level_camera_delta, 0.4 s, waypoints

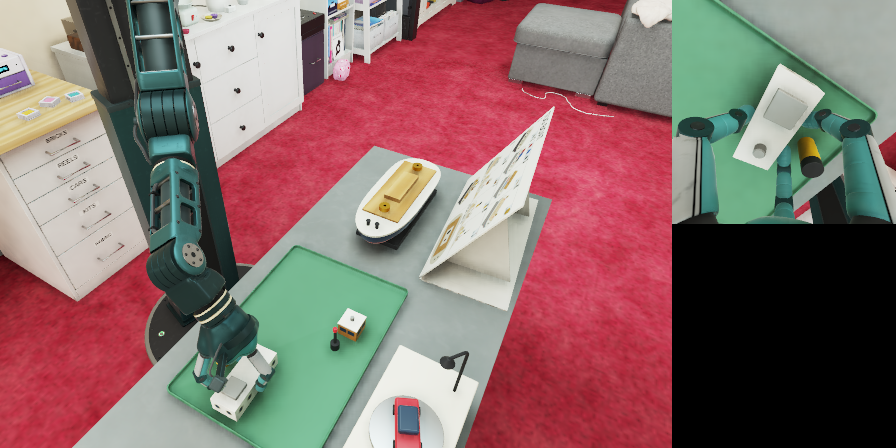R -164 699 410, 0 100 -1, -89 1 46, 55, tips 0 -46 152, 26 15 151, -27 16 151. Base. Camera 1516, 1 66 75, 100 -1 0

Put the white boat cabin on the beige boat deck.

R507470508482459507485t500514498i495495498m505495498 B500500499
